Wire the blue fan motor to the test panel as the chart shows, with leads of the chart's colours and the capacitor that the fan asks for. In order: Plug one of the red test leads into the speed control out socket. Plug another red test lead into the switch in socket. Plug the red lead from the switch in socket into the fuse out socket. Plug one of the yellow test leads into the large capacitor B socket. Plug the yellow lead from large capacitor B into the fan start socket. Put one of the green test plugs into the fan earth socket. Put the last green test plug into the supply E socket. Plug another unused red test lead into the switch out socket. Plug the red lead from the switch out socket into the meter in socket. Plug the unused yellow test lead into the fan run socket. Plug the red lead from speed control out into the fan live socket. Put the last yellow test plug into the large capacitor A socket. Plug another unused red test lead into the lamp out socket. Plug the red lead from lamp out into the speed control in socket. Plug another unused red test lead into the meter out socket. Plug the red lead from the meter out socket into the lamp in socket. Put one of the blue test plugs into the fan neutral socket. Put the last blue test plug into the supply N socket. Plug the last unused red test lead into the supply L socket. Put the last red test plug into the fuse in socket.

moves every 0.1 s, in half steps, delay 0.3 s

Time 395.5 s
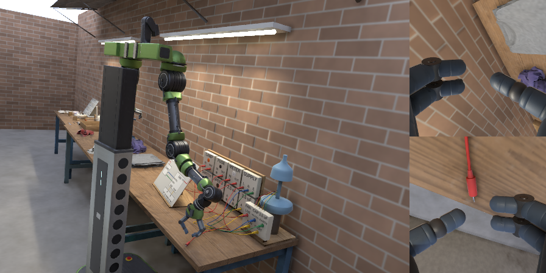C512 R510699589493599484591500459024t500479630i512520630m488520630e479611652 L383608855555566552418555516025t500521630i512480631m488480630e381616758

R497514506t500502499i500499500m500499500
R496528510t500508496i500494498m500494498
R495540517t500502499i500499500m500499500
R495544517t500508497i500494498m500494498
R496540513t500498502i500501501m500501501
R497534506t500503499i500497499m500497499
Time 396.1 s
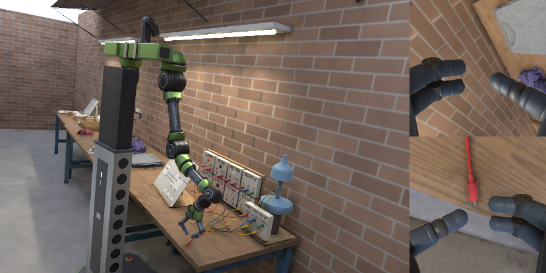C512 R509703590493599484591500459016t500484627i512517630m488517630e479610651 L383608855555566552418555516025t500521630i512480631m488480630e381616758

R499530501t500497502i500501501m500501501
R499528501
R500526500t500497502
R499522501
